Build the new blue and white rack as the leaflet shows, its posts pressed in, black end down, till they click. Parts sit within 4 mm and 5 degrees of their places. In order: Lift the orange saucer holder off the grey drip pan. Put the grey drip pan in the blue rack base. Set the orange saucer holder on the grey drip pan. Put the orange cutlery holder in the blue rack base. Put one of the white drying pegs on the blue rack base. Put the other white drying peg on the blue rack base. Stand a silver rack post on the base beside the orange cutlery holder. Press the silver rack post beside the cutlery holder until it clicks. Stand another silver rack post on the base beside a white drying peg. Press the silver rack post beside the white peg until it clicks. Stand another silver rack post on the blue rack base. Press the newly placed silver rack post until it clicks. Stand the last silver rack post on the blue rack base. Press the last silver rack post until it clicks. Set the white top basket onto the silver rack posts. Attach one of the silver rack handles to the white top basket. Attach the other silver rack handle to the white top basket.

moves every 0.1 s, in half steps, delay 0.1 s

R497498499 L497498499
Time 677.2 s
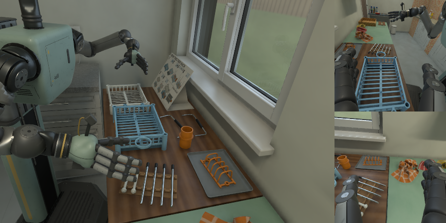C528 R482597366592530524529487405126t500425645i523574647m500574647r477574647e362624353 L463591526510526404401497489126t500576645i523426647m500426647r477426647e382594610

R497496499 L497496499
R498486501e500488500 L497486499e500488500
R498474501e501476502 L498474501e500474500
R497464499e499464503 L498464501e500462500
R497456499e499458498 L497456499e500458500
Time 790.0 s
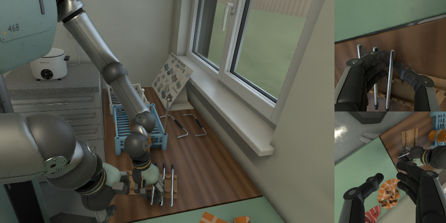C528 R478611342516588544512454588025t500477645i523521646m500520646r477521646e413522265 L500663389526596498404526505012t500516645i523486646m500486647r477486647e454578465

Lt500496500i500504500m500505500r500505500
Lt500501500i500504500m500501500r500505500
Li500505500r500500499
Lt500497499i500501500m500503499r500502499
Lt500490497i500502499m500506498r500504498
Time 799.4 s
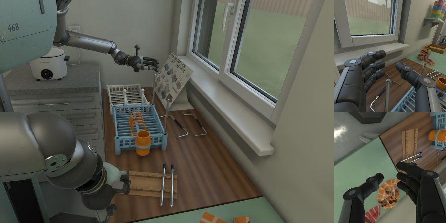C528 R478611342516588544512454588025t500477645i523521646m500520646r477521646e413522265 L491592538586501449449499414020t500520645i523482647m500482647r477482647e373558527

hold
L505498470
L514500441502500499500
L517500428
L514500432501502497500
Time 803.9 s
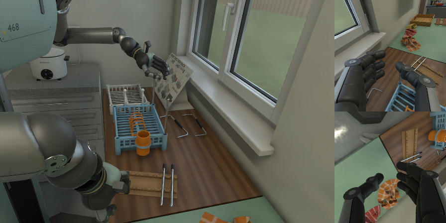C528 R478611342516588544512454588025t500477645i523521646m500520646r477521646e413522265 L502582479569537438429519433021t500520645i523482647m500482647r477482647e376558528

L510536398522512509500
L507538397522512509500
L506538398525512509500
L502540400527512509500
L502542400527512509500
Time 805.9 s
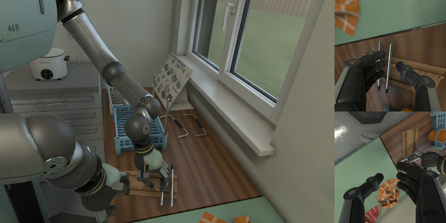C528 R478611342516588544512454588025t500477645i523521646m500520646r477521646e413521265 L504648388530595498405530504021t500520645i523482647m500482647r477482647e453578465

L502512504
L497500504
hold
hold
hold
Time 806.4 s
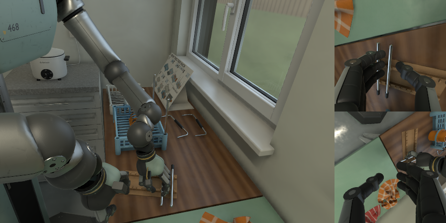C528 R478611342516588544512454588025t500477645i523521646m500520646r477521646e413521265 L505652388530595499405530505021t500520645i523482647m500482647r477482647e456576464

L500498504
hold
hold
hold
L503520505
L510540506
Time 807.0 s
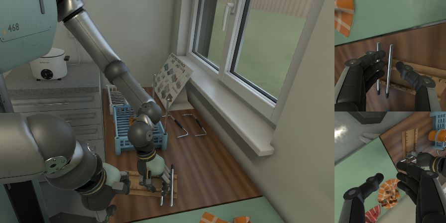C528 R478611342516588544512454588025t500477645i523521646m500520646r477521646e413521265 L505652389530596499405530505021t500520645i523482647m500482647r477482647e456576464

L514542506
L513536502
L508528503
L504518503499502498500
L501508502
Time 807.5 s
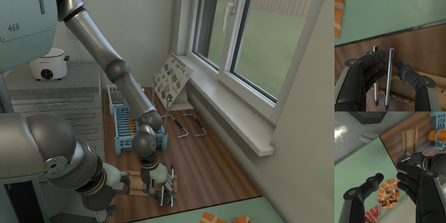C528 R478611342516588544512454588025t500477645i523521646m500520646r477521646e413521265 L508662389529596499405529505021t500520645i523482647m500482647r477482647e458574463

hold
hold
Lt500497500i500502500m500503500r500503500
Lt500494500i500505500m500506500r500506500
Li500505500r500507500
Lt500494500i500505500m500506500r500507500
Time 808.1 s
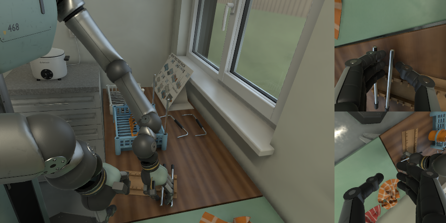C528 R478611342516588544512454588025t500477645i523521646m500520646r477521646e413521265 L509663389530595499405530505017t500518645i523483647m500484647r477484647e458574463

Lt500494500i500506500m500506500r500507500
Lt500494500i500506500m500506500r500507500
Lt500499499i500506500m500502499r500502499
Lt500495498i500502499m500504498r500505498
Lt500489495i500504497m500506497r500507496
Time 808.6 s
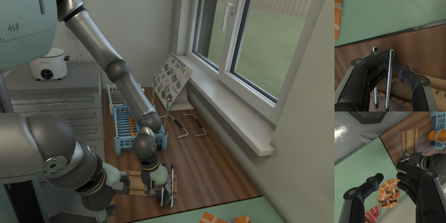C528 R478611342516588544512454588025t500477645i523521646m500520646r477521646e413521265 L509663389530595499405530505007t500514646i523490648m500490648r477490648e458574463

Lt500483492i500505496m500508496r500510495
Lt500483492i500507497
Lm500508497r500510496
hold
hold
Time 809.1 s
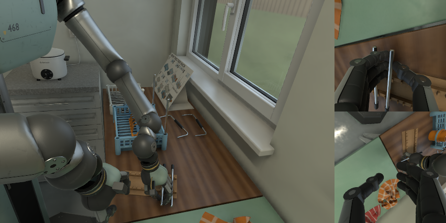C528 R478611342516588544512454588025t500477645i523521646m500520646r477521646e413521265 L509663389530595499405530505005t500513645i523490646m500490647r477490647e458574463

Lm500509497
L498494501
L498472501
L497446504498500501500e502500508
L497426506490500503500e499502525
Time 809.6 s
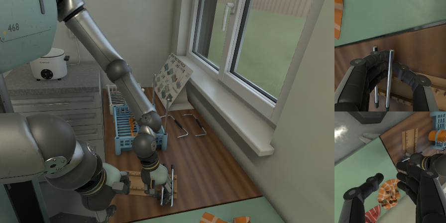C528 R478611342516588544512454588025t500477645i523521646m500520646r477521646e413521265 L509661389530595498405530505005t500512645i523490647m500490647r477491647e458574463

L497412511483502502500
L491404522473502500500
L487398536465504502500
L482398548461506502500e472500593
L478402552462506501500e470492599
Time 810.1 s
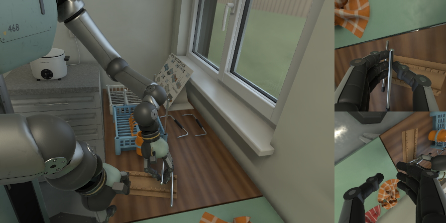C528 R478611342516588544512454588025t500477645i523521646m500520646r477521646e413522265 L507638393528594479404529502005t500512645i523489647m500490647r477491647e454577478

L473408557461504502500e460486602
L469412557461504502500
L462416562461506502500
L460422566461506502500
L457426570459506503500
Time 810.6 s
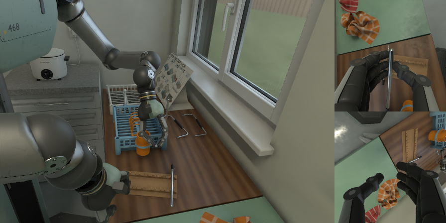C528 R478611342516588544512454588025t500477645i523521646m500520646r477521646e413521265 L500613407525581447404527496005t500512645i523489647m500490647r477491647e442573505

L453432570459506503500
L447438572460506505500
L445444572460504505500
L444452570462504504500e403430573
L442460566464504505500i500509496m500509496e406438553
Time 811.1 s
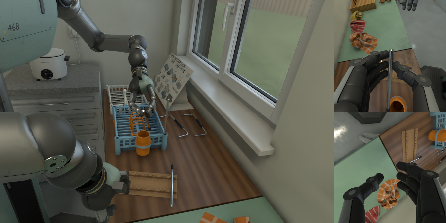C528 R478611342516588544512454588025t500477645i523521646m500520646r477521646e413521265 L487595426519558421402521492005t500512645i523489647m500490647r477491647e417560532

L438468566463504508500e397468522
L431476572459502508500e389482503
L426488574459502508500e397480497
L423502574460502510500
L430520561462502509500
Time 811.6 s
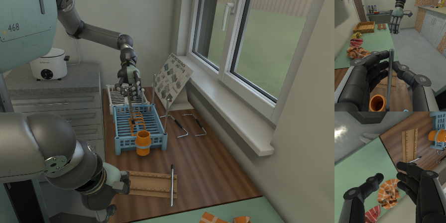C528 R478611342516588544512454588025t500477645i523521646m500520646r477521646e413521265 L469587444513529405401510490004t500512645i523490647m500490647r477491647e390549539

L445540546463502508500
L466556531471502506500
L481566516479502504500
L492548506
L496520502
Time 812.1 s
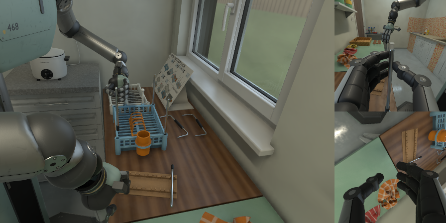C528 R478611342516588544512454588025t500477645i523521646m500520646r477521646e413521265 L457597454510501400400500490004t500512645i523490647m500490647r477491647e386550537

L496504500500500500500
hold
hold
L499504494502500499500
L498512488
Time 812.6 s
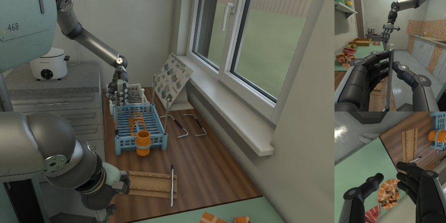C528 R478611342516588544512454588025t500477645i523521646m500520646r477521646e413521265 L456600455510500400400500490004t500512645i523490647m500490647r477491647e388551537

L497514490501500497500
L496512497
L496512500
L497514499
L497522499
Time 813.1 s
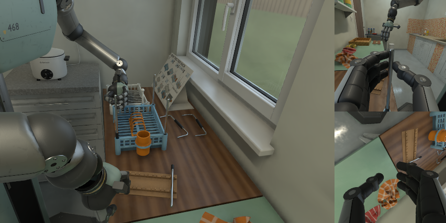C528 R478611342516588544512454588025t500477645i523521646m500520646r477521646e413521265 L456604453510500400400501490004t500512645i523490647m500490647r477491647e389552536

L498528501
L498524501
L497516499
hold
L497502499
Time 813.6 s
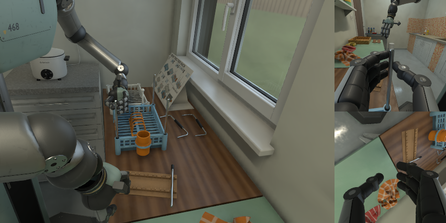C528 R478611342516588544512454588025t500477645i523521646m500520646r477521646e413521265 L456610453510500400400501490004t500512645i523490646m500490647r477491647e392555535

L498500501
hold
Lt500487495i500507497m500508497r500509497
Lt500494498i500503499m500504499r500504499
Lt500501500i500499500m500499500r500500499
Lr500499500
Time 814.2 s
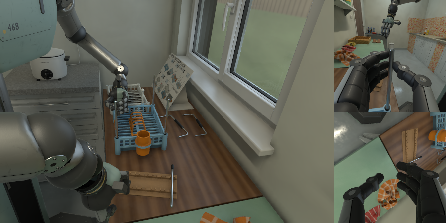C528 R478611342516588544512454588025t500477645i523521646m500520646r477521646e413521265 L456610453510500400400501490005t500513645i523489647m500490647r477490648e392555535

Li500499500
Lt500500499m500499500r500499500
Lt500502500i500498500m500498500r500498500
Lt500506499i500495499m500493499r500493499
Lt500508500i500494500r500493499
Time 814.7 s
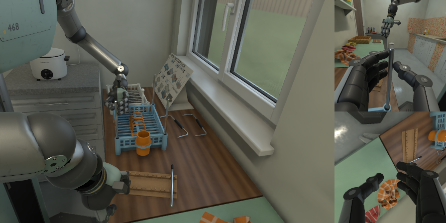C528 R478611342516588544512454588025t500477645i523521646m500520646r477521646e413521265 L456610453510500400400501490010t500515645i523487647m500488647r477488648e392555535

Lt500505500
Lt500502500
Li500499500r500499500
Lt500499500
L497472499
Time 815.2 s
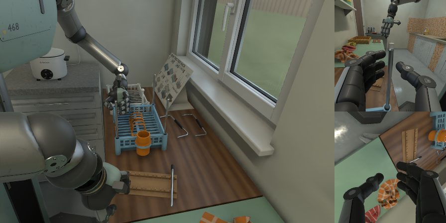C528 R478611342516588544512454588025t500477645i523521646m500520646r477521646e413521265 L456610453510500400400501490021t500520645i523482647m500482646r477482647e392555535

L497438499501500502500
L496418497
L496414497499500503500
L497438499
L497474499
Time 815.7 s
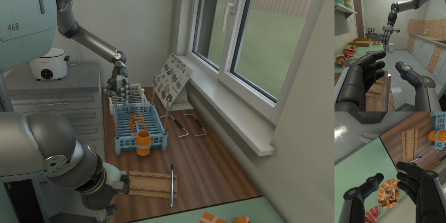C528 R478611342516588544512454588025t500477645i523521646m500520646r477521646e413521265 L456593453510501400400500490020t500520645i523482647m500482646r477482647e384549537

hold
hold
L479500477
L460500453
L451500440
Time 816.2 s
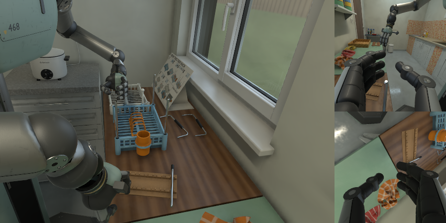C528 R479611342516588544512454588025t500477645i523521646m500520646r477521646e413521265 L454592449510501400400499490020t500520645i523482647m500482646r477482647e382549536

L454502445499502498500
L471508466
L490512489
L500512500
L499510503
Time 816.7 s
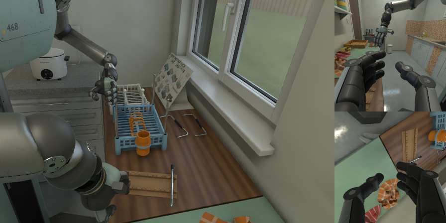C528 R478611342516588544512454588025t500477645i523521646m500520646r477521646e413521265 L446593440509500400400500491020t500520645i523482647m500482646r477482647e376552533

hold
hold
hold
hold
L499512503r500501500
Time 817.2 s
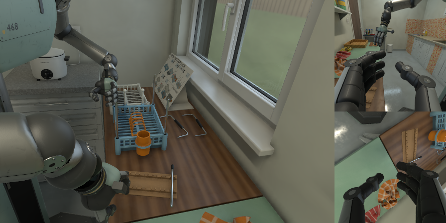C528 R478611342516588544512454588025t500477645i523521646m500520646r477521646e413521265 L446594440509501400400502491020t500520645i523482647m500482646r477482647e377552533

L499520503
L496526502
L495528503
L496528505
L496524505r500501499
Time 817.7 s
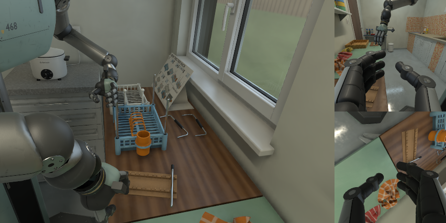C528 R478611342516588544512454588025t500477645i523521646m500520646r477521646e413521265 L447595440509502400401506491020t500520645i523482647m500482646r477481647e378552533

L497516506492500515500
L497506506
L498502505
L498500505
L497500504
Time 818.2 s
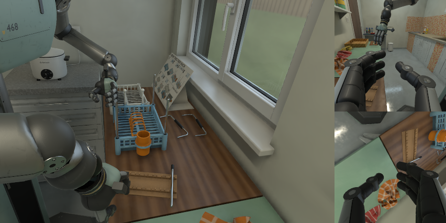C528 R478611342516588544512454588025t500477645i523521646m500520646r477521646e413522265 L446595440509503400400503491020t500520645i523482647m500482646r477483646e377551533

hold
Lr500500501
hold
L496500502r500499501
L499476503499500503500e492488506
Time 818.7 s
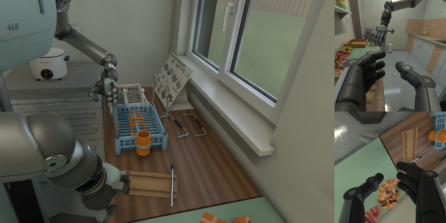C528 R478611342516588544512454588025t500477645i523521646m500520646r477521646e413521265 L446594440509501400400501491020t500520645i523482647m500482646r477483647e377552533

L502448499504500503500e482476509
L508438494512500501500
L518448486521500501500
L535472473526500502500
L551498460530500500500
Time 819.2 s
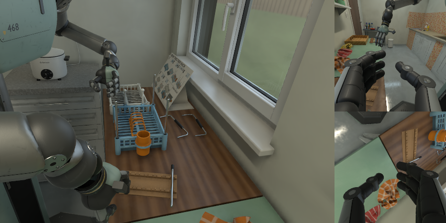C528 R478611342516588544512454588025t500477645i523521646m500520646r477521646e413522265 L449583438509513401400501491020t500520645i523482647m500482646r477482647e374547535

L565526451532500501500
L571544445535500502500
L570554443535498502500
L567560443536498499500
L562560441538498499500
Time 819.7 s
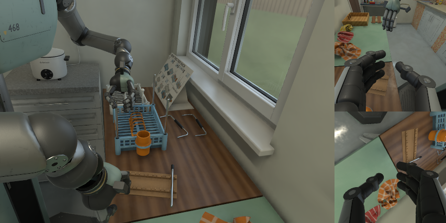C528 R479611342516588544512454588025t500477645i523521646m500520646r477521646e413522265 L468593424509542410400503491020t500520645i523482647m500482646r477482647e398557535

L560560442539498498500
L559560445538498496500
L559560445538498496500
L556558446538498496500
L553556450539498493500
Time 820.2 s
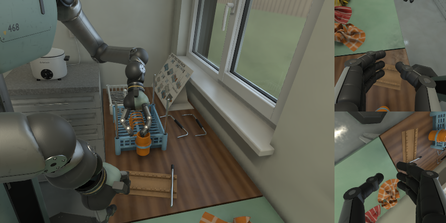C528 R478611342516588544512454588025t500477645i523521646m500520646r477521646e413522265 L485611409512570430401509492020t500520645i523482647m500482646r477482647e426571518

L550554454538498491500
L549554455538498491500
L547554455538498491500
L546554458540498490500
L545554461540498490500
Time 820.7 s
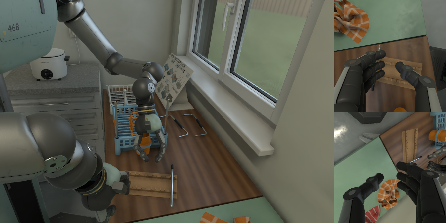C528 R478611342516588544512454588025t500477645i523521646m500520646r477521646e413521265 L499626397519589459402519496020t500520645i523482647m500482646r477482647e448576493

L544556464537498490500
L540564468537500490500
L536568474536500491500
L532570483528498492500
L526566493520498494500
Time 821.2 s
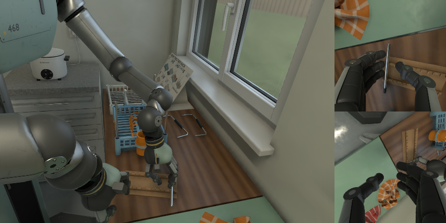C528 R478611342516588544512454588025t500477645i523521646m500520646r477521646e413521265 L511644388527596492404528503020t500520645i523482647m500482646r477482647e460573467

L513540500509500495500
L502512504
L497500504499500498500
hold
L498502501
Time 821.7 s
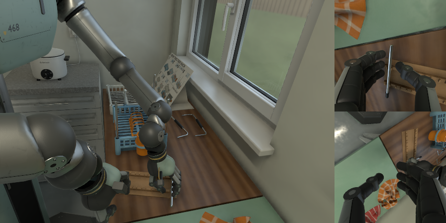C528 R478611342516588544512454588025t500477645i523521646m500520646r477521646e413522265 L514651388530595498405530505020t500520645i523482647m500482646r477482647e462571461

L505522506
L512542510500500500500
L514546509
L511536503
L508526503
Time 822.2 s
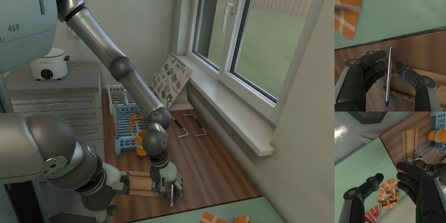C528 R478611342516588544512454588025t500477645i523521646m500520646r477521646e413522265 L516660388530596499405530505020t500520645i523482647m500482646r477482647e463571460

L504520503
L501510502
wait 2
Lt500498500i500502500m500501500r500503500
Lt500495500i500505500m500505500r500506500
hold
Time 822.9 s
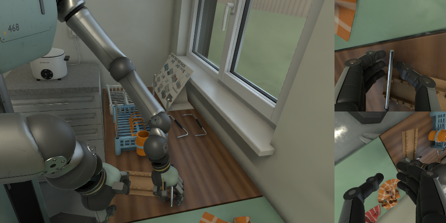C528 R478611342516588544512454588025t500477645i523521646m500520646r477521646e413522265 L518663389530595498405530505020t500519645i523482647m500482646r477482647e463570458

Lt500495500i500505500m500505500r500506500
Lt500495500i500505500m500505500r500506500
Lt500495500i500505500m500505500r500506500
Lt500501500i500505500m500505500r500501499
Lt500501500i500501500m500505500
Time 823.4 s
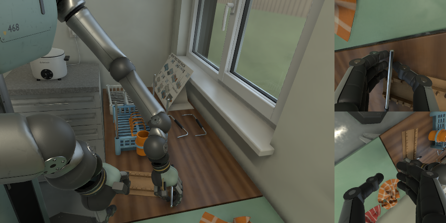C528 R478611342516588544512454588025t500477645i523521646m500520646r477521646e413522265 L518663389530595498405530505008t500514645i523489647m500488647r477489648e463570458

Lt500495498i500502499m500501499r500505498
Lt500488495i500503498m500502498r500507498
Lt500483493i500507497m500505497r500510497
Lt500484493i500508496m500507497
Li500509496
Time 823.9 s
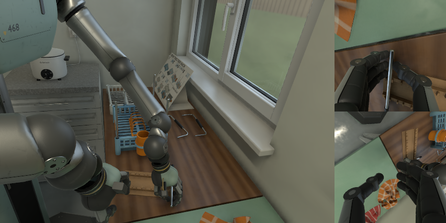C528 R478611342516588544512454588025t500477645i523521646m500520646r477521646e413522265 L518663389530595498405530505006t500513645i523490647m500490646r477490647e463570458

Lr500510496
hold
hold
L498472501e508492503
L496446502
L497428504496502500500
